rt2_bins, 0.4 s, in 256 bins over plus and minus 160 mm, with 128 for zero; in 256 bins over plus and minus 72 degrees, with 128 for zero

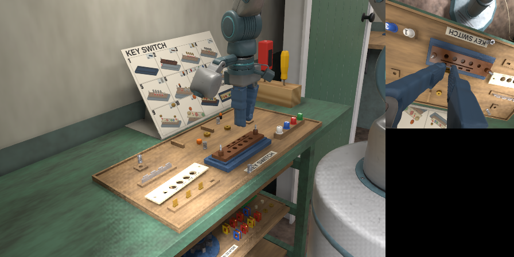R 479 43 91, -1 1 -100, -39 92 1, 10. Camera -243 485 442, 85 -35 -40, -41 -91 -6

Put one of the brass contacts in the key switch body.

0 131 124 114 128 128 128 253
